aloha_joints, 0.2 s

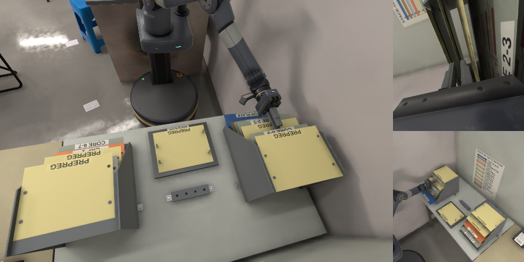R joints -33 73 48 52 -45 48, 793 338 213, 100 0 0, 0 0 -100, 12. Torso joints 524. Base. Camera 1041 -71 798, -42 17 -89, 22 97 8
[-0.584, 1.273, 0.845, 0.902, -0.777, 0.841, 0.11, 0.524, 0.000, 0.000, 0.000]

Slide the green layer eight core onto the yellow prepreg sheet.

[-0.567, 1.313, 0.755, 0.925, -0.734, 0.797, 0.11, 0.524, 0.000, 0.000, 0.000]
